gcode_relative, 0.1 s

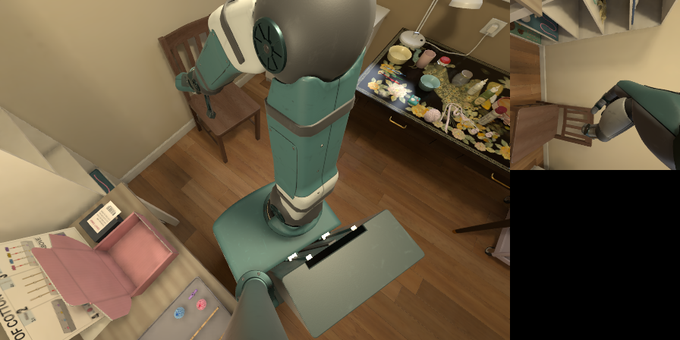R 555 44 420, 48 -43 -77, 67 74 0, 15, tips 15 26 124, 15 68 126, 7 44 74. Base. Head -30 66. Camera -9 143 944, 36 -20 -91, -49 -87 0

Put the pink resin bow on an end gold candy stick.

G91 G1 X0.0 Y0.0 Z0.0 A0.0 B0.0 C0.0 S14.4
M100 (base) -5.3 0.0 -1.3
